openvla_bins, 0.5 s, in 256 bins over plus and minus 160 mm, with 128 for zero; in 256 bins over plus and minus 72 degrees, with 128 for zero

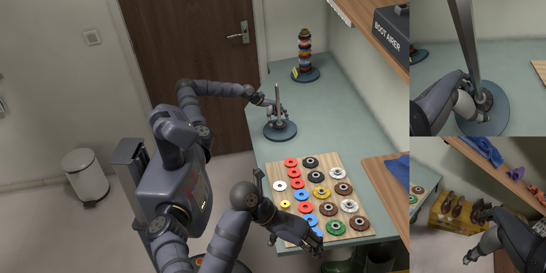R 231 279 990, 18 76 62, 96 0 -28, 96, tips 15 -12 123, 21 106 124, 4 106 125, -13 107 122, -28 104 102. L 370 -78 1902, 36 92 18, -87 40 -28, 55, tips 15 1 125, 15 -94 126, 6 -43 70, -10 -41 60, -22 -40 55. Camera 1256, -18 -76 -62

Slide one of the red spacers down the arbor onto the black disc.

128 128 128 128 128 128 255 128 128 128 128 128 128 128 128 128 128 128 128 128 128 128 112 61 74 128 128 128 147 128 128 128 128 128 128 128 127 130 128 128 129 128 128 129
